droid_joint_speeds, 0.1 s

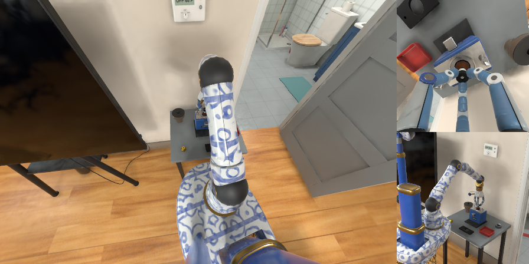R joints 5 40 -12 89 9 52 -37, 565 -122 840, 0 0 -100, 96 28 0, 18, tips 0 -18 146, 14 8 146, -15 8 146. Torso joints 465. Base. Camera 7 127 1477, 53 -19 -83, -34 -94 0

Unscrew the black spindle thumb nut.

[0.35, 0.00, 0.51, -0.05, -0.42, 0.06, -1.77, 0.98, 0.000, 0.000, 0.000, 0.000, 0.000, 0.000, 0.000, 0.000, 0.000, 0.000, 0.000, 0.000, 0.00]
